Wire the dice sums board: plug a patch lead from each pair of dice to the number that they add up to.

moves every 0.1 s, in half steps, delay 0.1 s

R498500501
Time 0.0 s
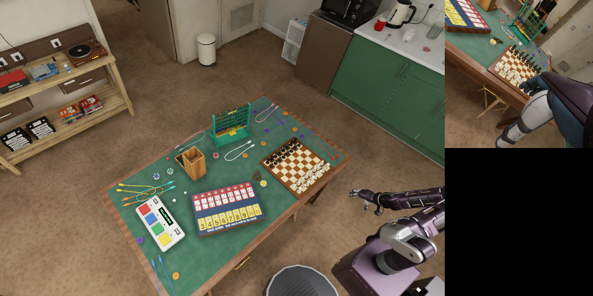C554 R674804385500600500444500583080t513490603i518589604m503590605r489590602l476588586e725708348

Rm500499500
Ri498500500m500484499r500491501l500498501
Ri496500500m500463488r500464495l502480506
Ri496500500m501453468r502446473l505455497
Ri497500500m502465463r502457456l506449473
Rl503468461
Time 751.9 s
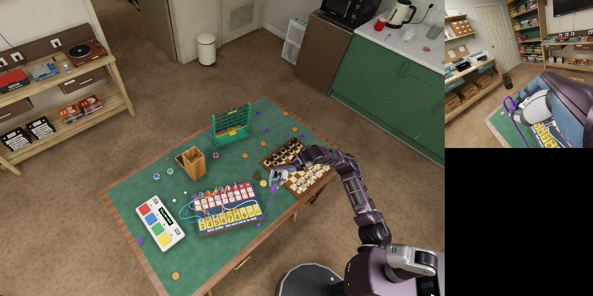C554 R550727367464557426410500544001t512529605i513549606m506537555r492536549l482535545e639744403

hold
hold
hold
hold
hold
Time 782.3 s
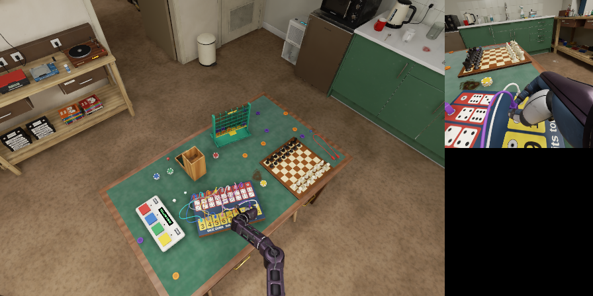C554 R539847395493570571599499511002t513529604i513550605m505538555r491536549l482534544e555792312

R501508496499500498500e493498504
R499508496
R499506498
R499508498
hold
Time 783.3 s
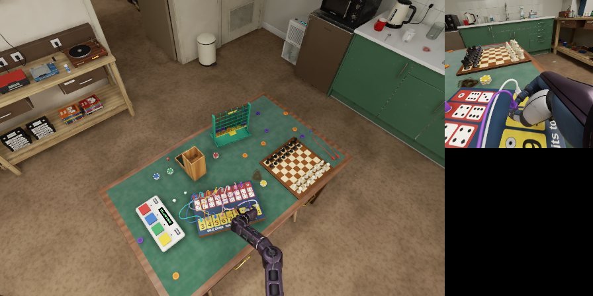C554 R539849395493570571599498511001t513530604i514550605m505538555r491536549l482534544e554793312

R501510498t503525488i505475487
R499514498499502502500t503526487i504474486
R498516499i503473485m500500499
R496516499i505473486r500501499
R496518499i504474486
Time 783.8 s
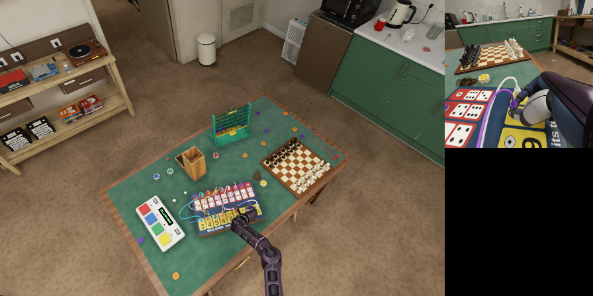C554 R539851395494570571600499510000t514531604i514549605m505538553r491536548l482535543e553794311

R496522499
R494526500
R494524500498498501500
R493518498
hold
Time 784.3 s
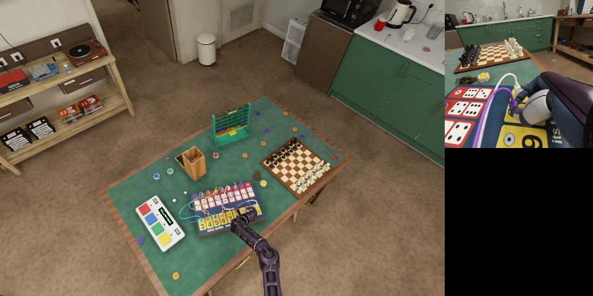C554 R539853395493569572600499510000t515532603i514550605m505538553r491537547l482535543e551795311

hold
hold
R498506499t500521491i503476489
R500500500t500515494i502483493
R502498499t500505498i501494498
Rt500499500i500501500
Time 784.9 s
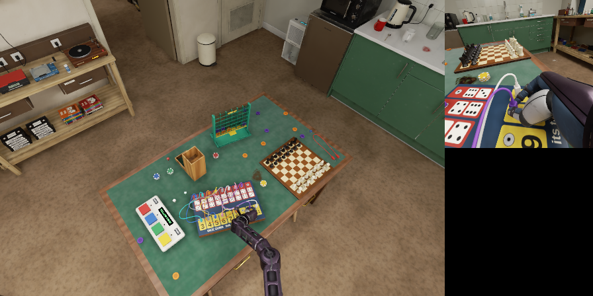C554 R539853395493570571599499510000t516531604i515550605m505538553r491537547l482535543e552795311

Rt500498500i499503500
Rt500496500i499505500
Rt499494500i499506500m500499504r500498502l501498502
Rt498494500i499504500m500498506r500499503l501498503
Rt498496501m500499506r500499504l500499504
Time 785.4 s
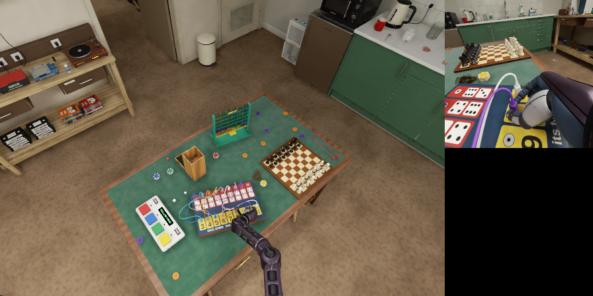C554 R539853395493570571599500510008t515525604i514556605m505537555r492535548l482534544e552795311

R499494496i499500500m500500505r500499503l500500503
R500478485m500501503r500498503l500500502
R502456477t499500500m500500502r500499503
R502438475m500500502r500499502l500500501
R499426482r500500502l500500501e542450509
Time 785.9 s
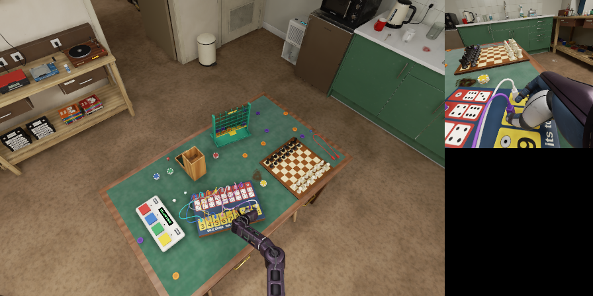C554 R539848393493570571599500510011t513522605i513557605m505536561r492534553l482533548e556793311

R497426488l500500501e527428517
R499430496l501500501e516416521
R504446499r500500501l501500501e512434513
R504468501e506464507
Rl500500501
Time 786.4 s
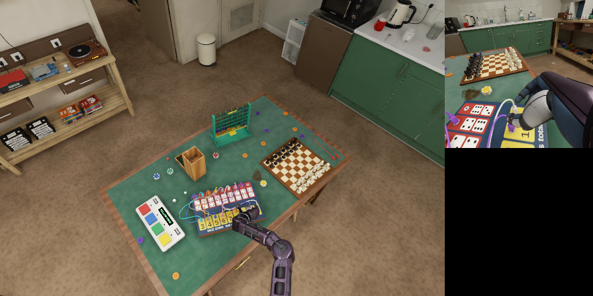C554 R540833391493570571599500511011t513522605i513557605m505536562r492533555l482533549e563778315

hold
hold
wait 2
R489492489499490498500
R480484479499480496500e522484496
R473476468498468492500e535476493
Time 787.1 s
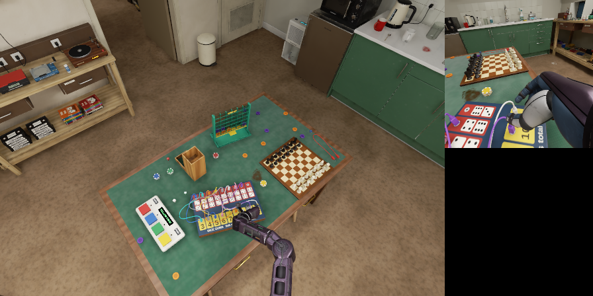C554 R539832391492570571599499512011t513522605i513557605m505536562r492533556l482533550e564776315

R468472465497462490500e541476489
R465470464497458490500e541478489
R463470464497458490500
R463470464495458491500
R464470466495460491500
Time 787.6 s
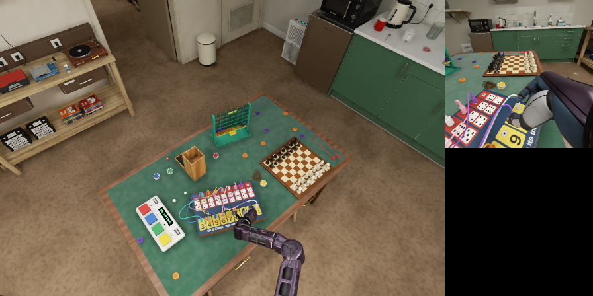C554 R531826383477573564591493541011t513522605i513557605m505536562r492533556l482533550e572771313

R464470466497460490500
R464470466497458490500
R464472466497458490500
R464470466495458491500
R463470464495458491500
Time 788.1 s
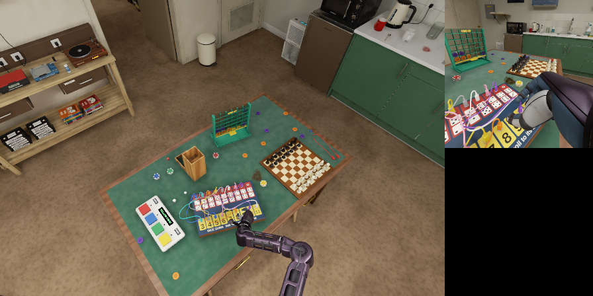C554 R522819375463577552571488569011t513522605i513557605m505536562r492533556l482533550e580768310

R463470464495458491500
R462472467497458490500
R463470469497460490500
R462470467495460491500
R462470467495458491500
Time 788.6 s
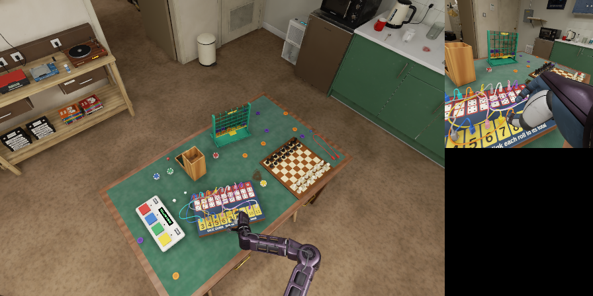C554 R513813366455582535543485589011t513522605i513557605m505536562r492533556l482533550e585765307

R462472467495458491500
R462470465497458490500
R462470467497460490500e506484498
R460470467495458491500
R460470467495458491500
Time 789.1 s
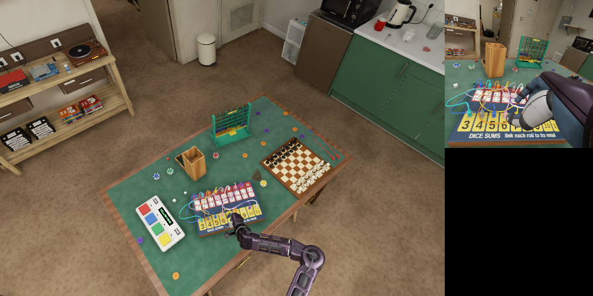C554 R504805357453587515506486599011t513522605i513557605m505536562r492533556l482533550e587761306

R460472465495458491500
R462470467497458490500
R460470467497458490500
R460470467495458491500
R460472465495460491500
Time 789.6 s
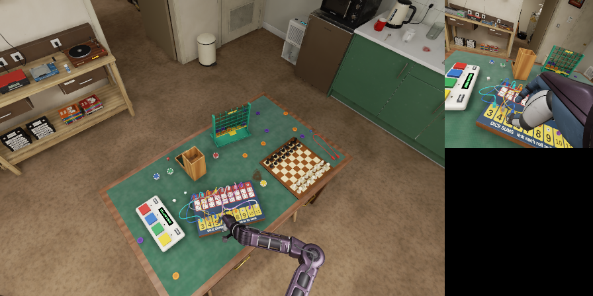C554 R496799350457590498474490596011t513522605i513557605m505536562r492533556l482533550e585759307

R460470465495460491500e475480513
R460472465497458490500e473478514
R460470465497458490500
R460472467497460490500
R465474470496466493500
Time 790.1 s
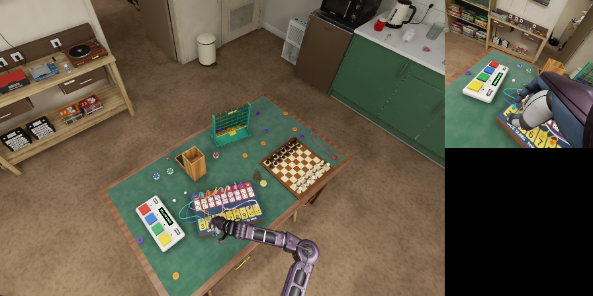C554 R486792341469593481440496580011t513522605i513557605m505536562r492533556l482533550e577754311

R473482476498472492500
R483488484499484496500
hold
hold
hold
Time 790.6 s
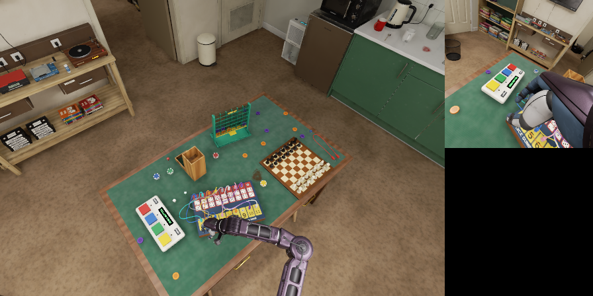C554 R481789337476594476428500570011t513522605i513557605m505536562r492533556l482533550e573753312

B500499500
B499495502
B498490505
B496484507
B495478509
B494472511
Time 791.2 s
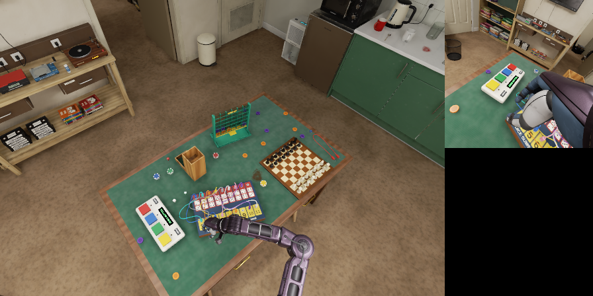C554 R483789338477594475428500569011t513522605i513557605m505536562r492533556l482533550e575753314

B494467514
B493462516
B492458518
B490453520
B489449522
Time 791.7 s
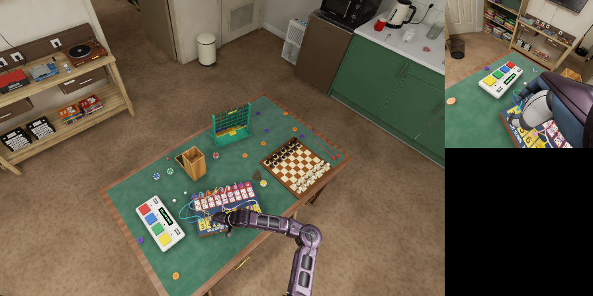C554 R492789344478594474424500565011t513522605i513557605m505536562r492533556l482533550e585753325

B489445524
B489443524
B489440525
B488438526
B488436528
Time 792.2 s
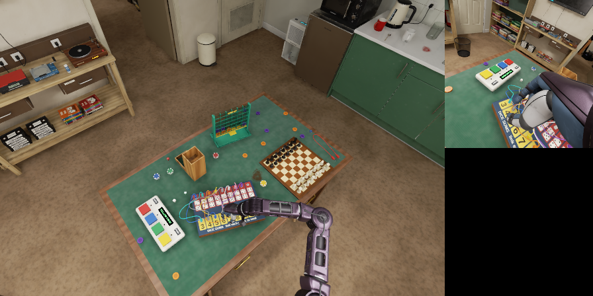C554 R506789355480594472419500559011t513522605i513557605m505536562r492533556l482533550e600753344

B487433529
B487433529
B487432528
B487433528
B487434528
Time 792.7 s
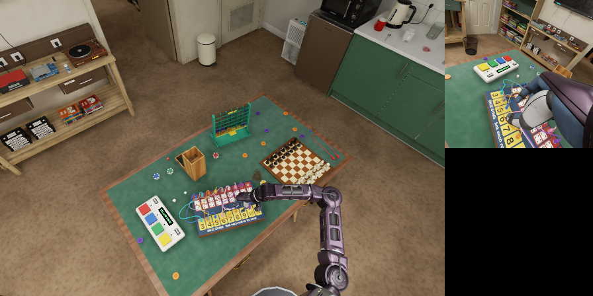C554 R521789369483594470414500550011t513522605i513557605m505536562r492533556l482533550e616753368

B487434528
B488436527
B488438526
B489442525
B489445524
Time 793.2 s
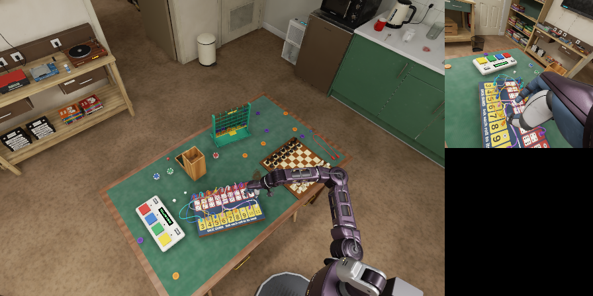C554 R534789385486594469409500542011t513522605i513557605m505536562r492533556l482533550e629753393

B490447523
B490451521
B491456518
B492461517
B493465515
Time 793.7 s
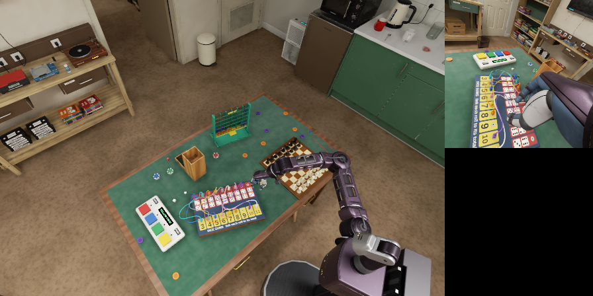C554 R543789398488594468406500534011t513522605i513557605m505536562r492533556l482533550e637753413

B494469513
B495475510
B496481508
B497487506
B498493503
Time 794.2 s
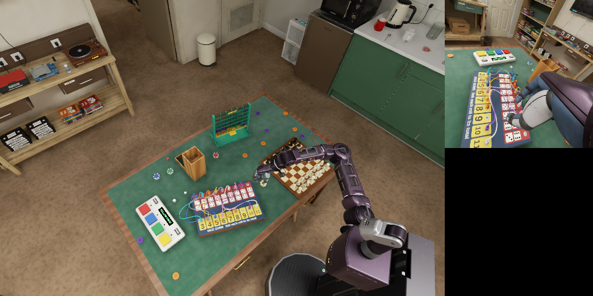C554 R548789406490594467405500530011t513522605i513557605m505536562r492533556l482533550e641753425

B499497501
B498497502
B495494504
B491490506
B487487507
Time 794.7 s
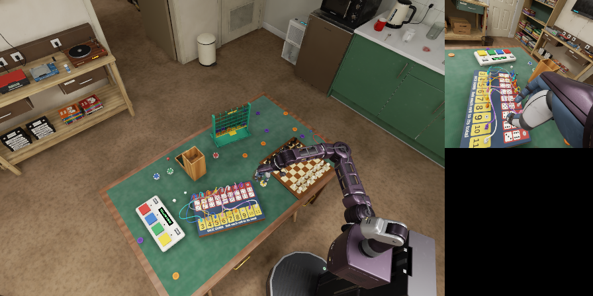C554 R548789406490594467404500529011t513522605i513557605m505536562r492533556l482533550e642753427

B484483509
B481480512
B478476514
B475473516
B472469517
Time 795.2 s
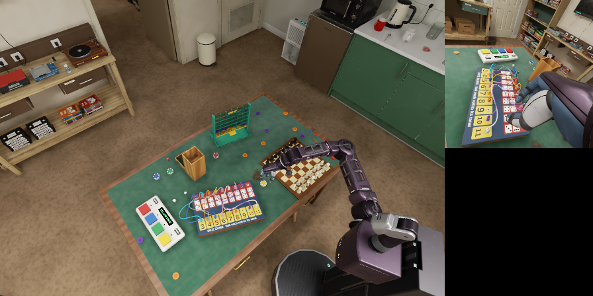C554 R557789408491594467403500526011t513522605i513557605m505536562r492533556l482533550e649753431

B469466519
B467463521
B465461522
B462458524
B459455526
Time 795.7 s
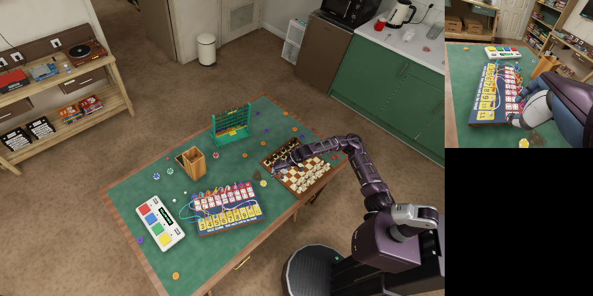C554 R572789411493594466402500519011t513522605i513557605m505536562r492533556l482533550e662753441

B457453527
B456451527
B454449529
B453446530
B452446531
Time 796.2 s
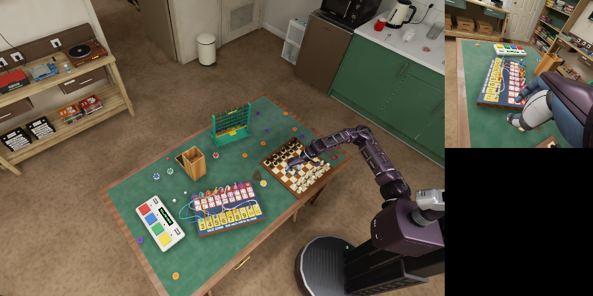C554 R591789417497594466400500510011t513522605i513557605m505536562r492533556l482533550e679753456

B450444532
B449443532
B448441533
B448441533
B447440534
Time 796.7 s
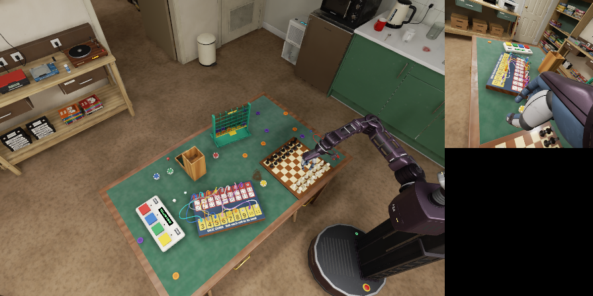C554 R614789427501594466400500498011t513522605i513557605m505536562r492533556l482533550e696753475

B446439534
B447440534
B447441533
B447441534
B448441533
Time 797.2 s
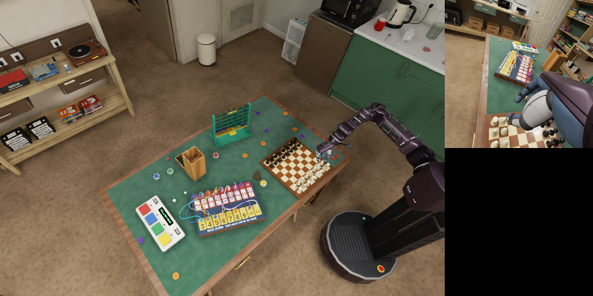C554 R637789440505594466401500486011t513522605i513557605m505536562r492533556l482533550e712753498

B448441533
B449443532
B450444532
B452445531
B454448529
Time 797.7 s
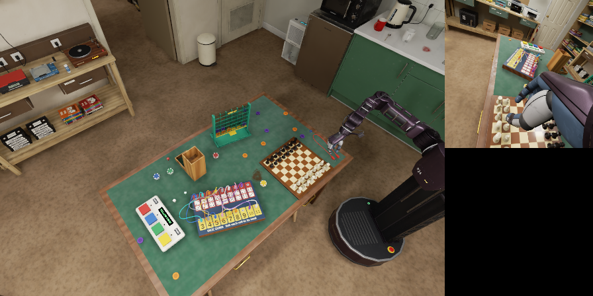C554 R657789455509594467403500475011t513522605i513557605m505536562r492533556l482533550e725753521

B456450528
B457453527
B458454526
B461457525
B463459523
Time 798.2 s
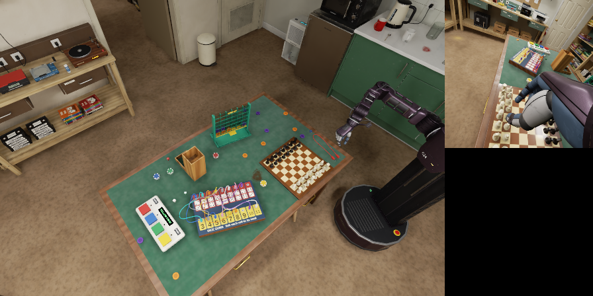C554 R672789470512594468406500465011t513522605i513557605m505536562r492533556l482533550e734753543

B465462522
B468465520
B471468518
B474471516
B477475514
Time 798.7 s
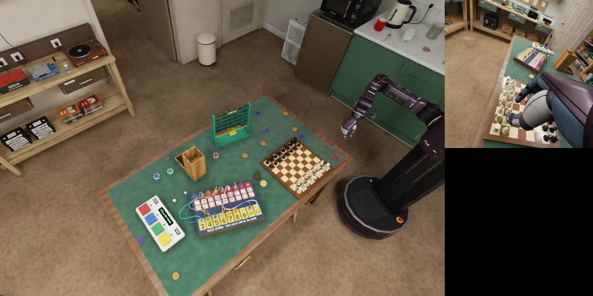C554 R683789482514594469409500458011t513522605i513557605m505536562r492533556l482533550e739753559

B480477513
B483481511
B486485509
B489489507
B492492505
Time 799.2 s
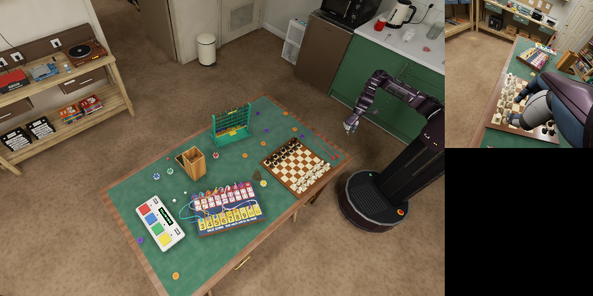C554 R689789490516594470411500454011t513522605i513557605m505536562r492533556l482533550e741753569

hold
hold
hold
hold
hold
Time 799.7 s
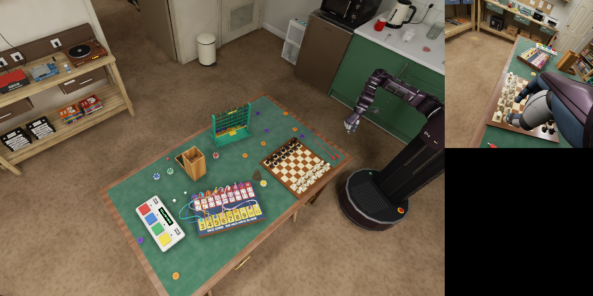C554 R690789491516594470411500454011t513522605i513557605m505536562r492533556l482533550e742753571

hold
B500498501
B500493502
B501486505
B501478507
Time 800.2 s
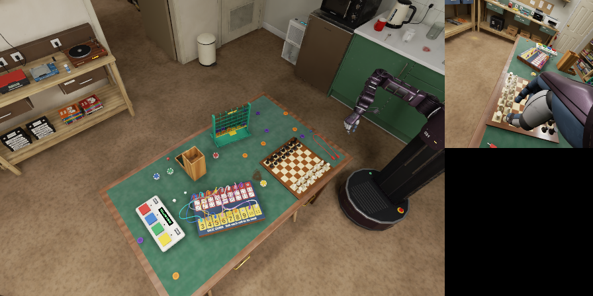C554 R690789491516594470412500453011t513522605i513557605m505536562r492533556l482533550e741753572

B501470510
B501464513
B502457515
B503452517
B503446519
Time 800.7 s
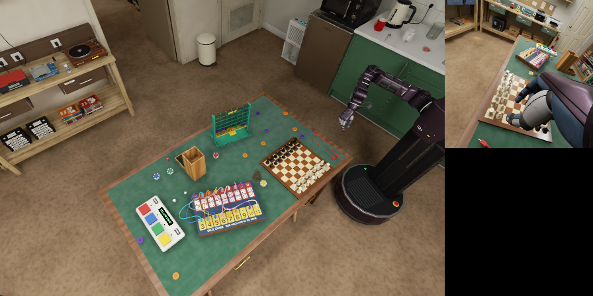C554 R682789502517594471414500450011t513522605i513557605m505536562r492533556l482533550e729753586

B503443520
B504439521
B504437522
B504436522
B504436522
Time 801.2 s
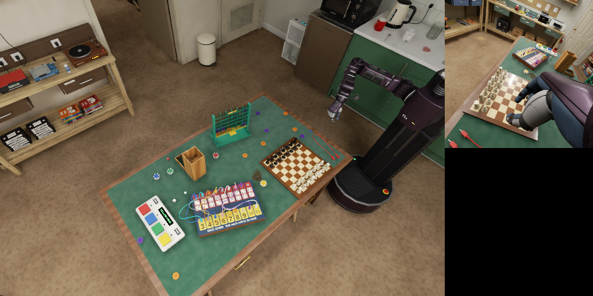C554 R670789517519594472417500444011t513522605i513557605m505536562r492533556l482533550e713753602

B504436522
B503438522
B503440520
B503444519
B503449518
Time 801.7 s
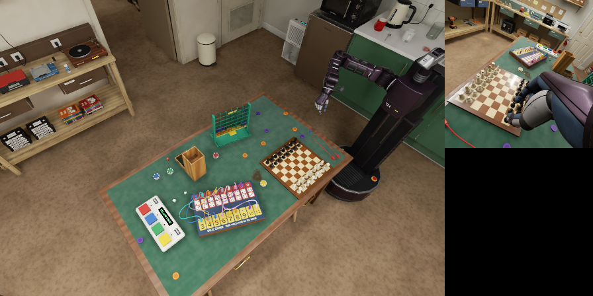C554 R655789534521594473422500438011t513522605i513557605m505536562r492533556l482533550e691753622

B503454516
B502459514
B502465512
B501473509
B501481507
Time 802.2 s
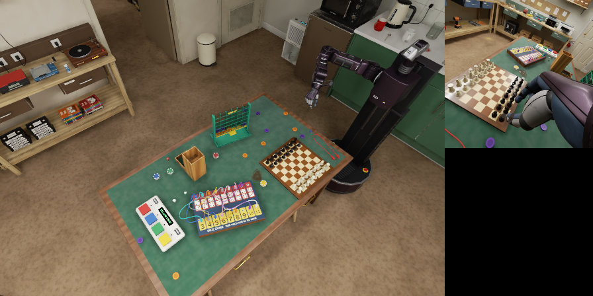C554 R643789545523594474425500433011t513522605i513557605m505536562r492533556l482533550e674753634

B500489504
hold
hold
hold
hold
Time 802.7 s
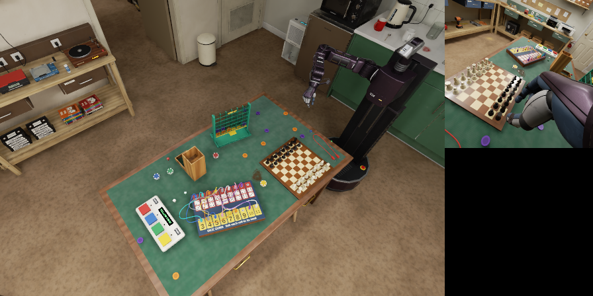C554 R641789547523594475426500432011t513522605i513557605m505536562r492533556l482533550e670753637

hold
B502499501
B509495508
B517491515
B521489518
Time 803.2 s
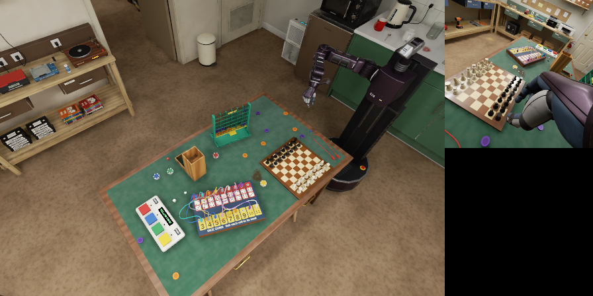C554 R640788545523594475427500432011t513522605i513557605m505536562r492533556l482533550e665753635

B514493512
hold
hold
hold
hold
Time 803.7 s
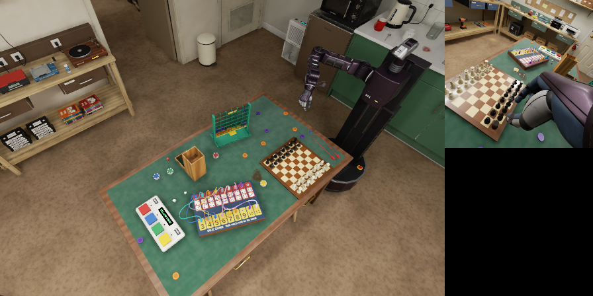C554 R634789540524594476429500429011t513522605i513557605m505536562r492533556l482533550e660753632

hold
hold
hold
hold
R511506495497492505500
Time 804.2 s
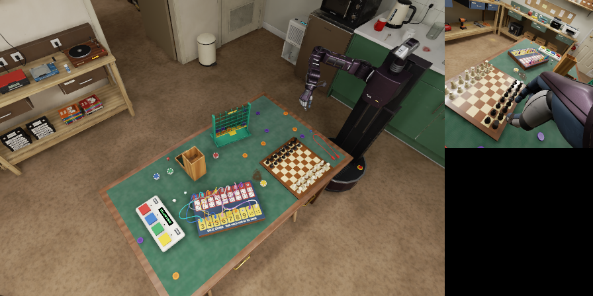C554 R634789540524594476429500430011t513522605i513557605m505536562r492533556l482533550e660753632

R520516489494482510500
R529524484492472515500
R535528482488468518500
R536530480486466518500
R536530480486464518500
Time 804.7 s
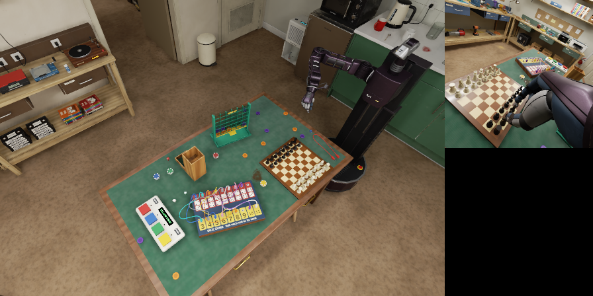C554 R639793538520595474441491420011t513522605i513557605m505536562r492533556l482533550e660755633

R536530480488464518500
R536530480488464518500
R538532479486464518500
R536532480487464520500
R536530480487466520500
